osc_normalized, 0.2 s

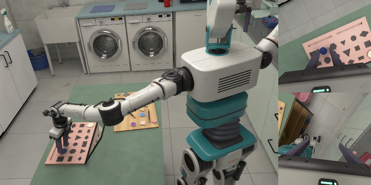R 314 -307 392, 0 0 -100, 0 -100 0, 128. L 236 772 36, 14 16 -98, 77 -64 0, 44. Base. Camera -816 691 963, 79 -27 -55, -37 -92 -8

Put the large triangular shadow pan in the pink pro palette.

[0.000, 0.000, 0.000, 0.000, 0.000, 0.000, -1.00, 0.116, -0.155, 0.078, -0.001, 0.014, -0.019, 0.32, 0.000, 0.000, 0.000]
